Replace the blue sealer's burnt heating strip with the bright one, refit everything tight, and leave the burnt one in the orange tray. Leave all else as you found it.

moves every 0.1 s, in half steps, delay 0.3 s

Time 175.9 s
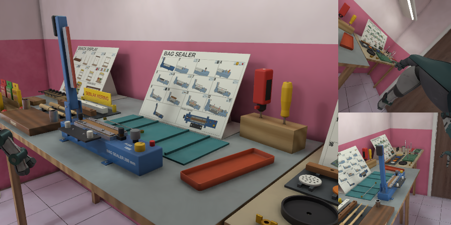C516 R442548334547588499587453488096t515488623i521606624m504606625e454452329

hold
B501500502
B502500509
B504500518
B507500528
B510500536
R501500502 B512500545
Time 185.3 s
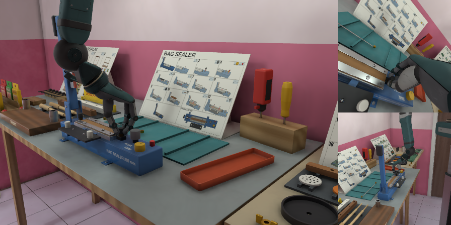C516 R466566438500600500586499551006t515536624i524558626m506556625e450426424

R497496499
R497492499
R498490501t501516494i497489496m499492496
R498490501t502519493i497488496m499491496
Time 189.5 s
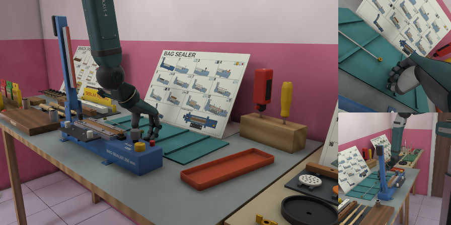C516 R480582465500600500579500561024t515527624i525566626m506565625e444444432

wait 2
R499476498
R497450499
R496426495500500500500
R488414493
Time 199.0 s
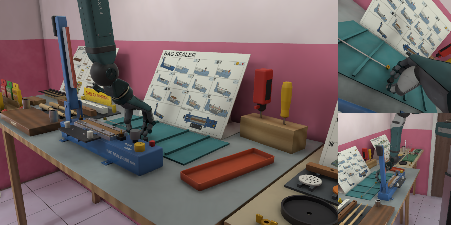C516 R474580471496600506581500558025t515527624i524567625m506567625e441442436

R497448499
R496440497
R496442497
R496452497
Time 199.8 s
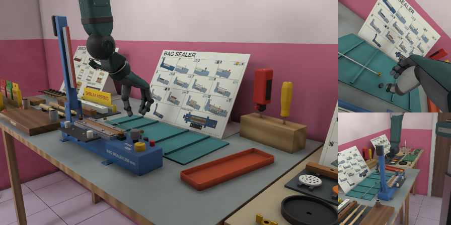C516 R473562470496600506581500558025t515527624i524567625m506567625e441424436

hold
Rt500496501i500506502m500496498
Rt500484502i498518503m499484486
Rt500471501i497530501m499479470
Rt500467498i494530497m500482458
Rt500475497i494522496m501492465
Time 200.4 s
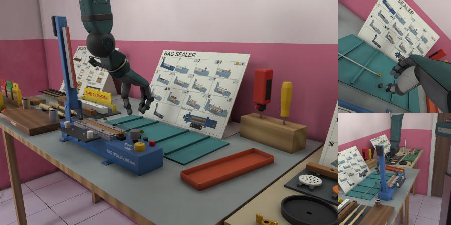C516 R473561470496600506581500558026t515526624i524568625m506566625e441422436

Ri494511497m501497482
Rm501499493
Rm500500496
R497500499t500510501i500495501
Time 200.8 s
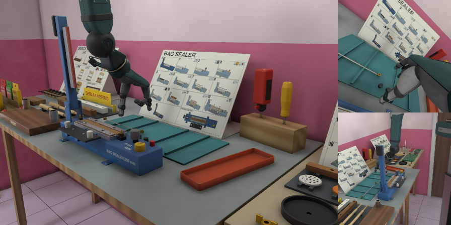C516 R473561470496600506581500558064t515493624i518601625m506544583e441422436

R485502501499496498500t500511501i500487501
R471502500498492496500t500513501i500487501
R462502500498488496500t500510496i500491499
R460502499498488496500t500512490i500491490
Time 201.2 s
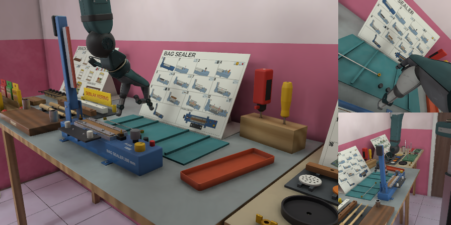C516 R473561470496600506581500558068t515490624i515603625m506543575e441422436

R461504501498488496500t500513483i500489483
R461504501498488496500t501510486i501490484
R459504502498488496500t501511490i501491490
R459502502498488496500t501511496i501490497
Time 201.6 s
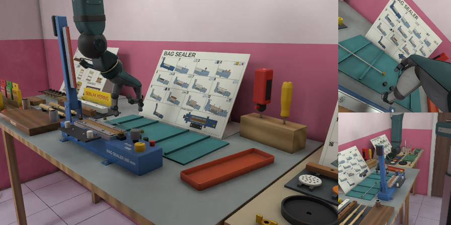C516 R466561470498600504577499564044t515506621i515588624m506544574e439422438

R459502502498486496500t501512498i501490499
R461504501497486495500t501509500i501488500
R460504499498486496500t501506500i501495500
R460504499498488496500i501495500
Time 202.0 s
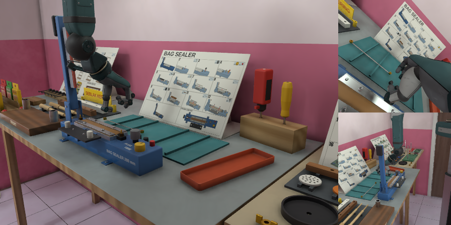C516 R458562470500600503571498570023t517520607i516574608m506544574e436422441

R459502502498488496500t500499500i500499499
R459504502498486496500t499496499i500496498m500500499
R461504501498486496500t500499500i500499500m500500501
R463502502498488496500i500499500m500500501
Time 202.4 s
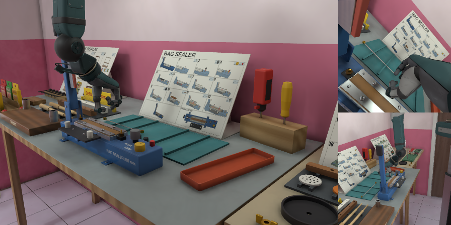C516 R449563470504600501563497577009t518530606i518564608m506543574e432423445

R477500502499492498500t500503500i500498500m500500499
Rt500501500i500499500m500501500
Rt500502499i500497499m500500499
Rt500502500i500501500m500500501
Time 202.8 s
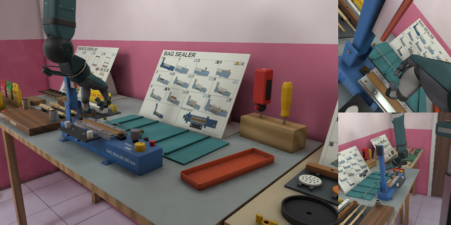C516 R443563470506600501557496582010t518528606i518563607m506543574e429424448

R500504500i500498500
R500516500i500501501
R500530500
R500534500
R500530500
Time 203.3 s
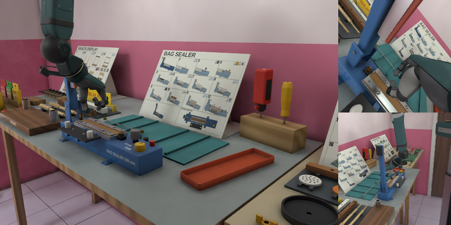C516 R441564470506600501555496583006t517531606i518561607m506543574e428424448

R499518498
hold
hold
hold
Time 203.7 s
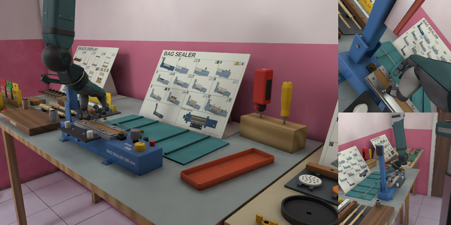C516 R441570470506600501555496583006t517532606i518562608m506543574e429430448

Rt500505500i500495500
hold
Ri500495500
Ri501495500
Rt500501500i501495500
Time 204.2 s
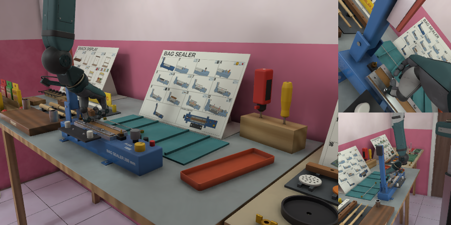C516 R441571470506600501555496583001t517535606i518559608m506543574e429431448

Rt500497500i500499499
Rt500499499i500498498m500500499
Rt500501498i500497497m500500497
hold
Rt501502499i501496498m500500497
Rt501503499i501495498m500500497
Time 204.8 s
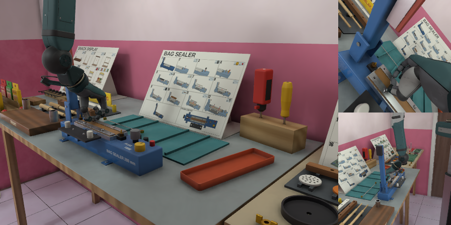C516 R441571470506600501555496583000t517536605i519555608m506543572e429431448

Rm500500497
Rt501504499i501494498m500500497
Ri501494497m500500497
Rm500500497
Rm500500497
Rm500500497
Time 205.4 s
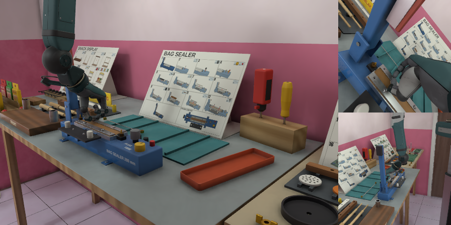C516 R441571470506600501555496583000t518536605i519555608m506544568e429431448

Rm500501498
hold
hold
hold
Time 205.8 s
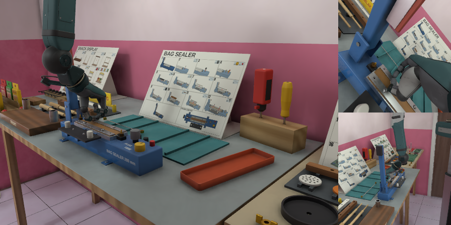C516 R441570470506600501555496583000t518536606i519555608m506544564e429431448

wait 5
Rt501503498i501498498m500500501
Rt500498500i500504500m500500502
Rt500497500i500505500m500500503
Rm500500503
Rt501498500i499502500m500500503
hold
Rt501500500i499499500m500500502
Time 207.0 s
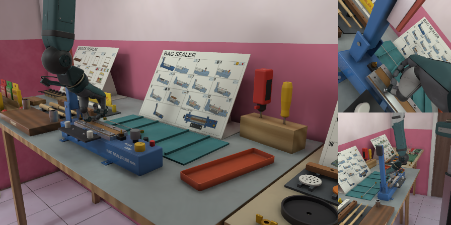C516 R441571470506600501555496583002t518534605i519559608m506544566e429431448

Rt500503499i500496499
Rt500506498i501492498
Rt500509497i501490497m500500501
Rt499507498i501491497
hold
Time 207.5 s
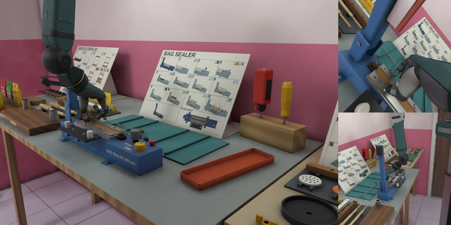C516 R441571470506600501555496583001t519535605i518558608m506544569e429431448

Rt499507497i502492496m500500501
Rt498507497
Rt498508497
Ri502492496
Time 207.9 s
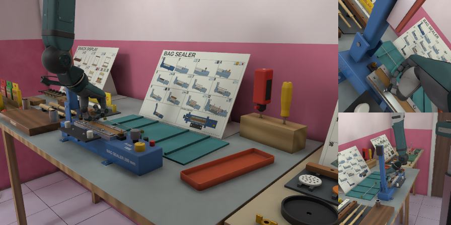C516 R441570470506600501555496583000t518537606i519556608m506544569e429431448

Rt499509496i502491496
Rt499509496
hold
Rt497501500i501499500
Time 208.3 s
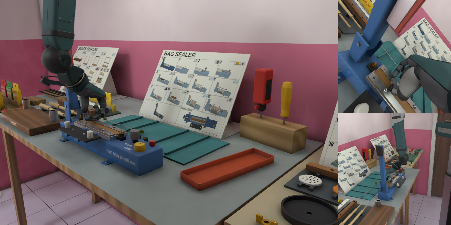C516 R441570470506600501555496583000t516537606i520555608m506544570e429431448

Rt495498500i502502500
Ri502503500
Rt499497500i501504500
Rt504497500i496505500
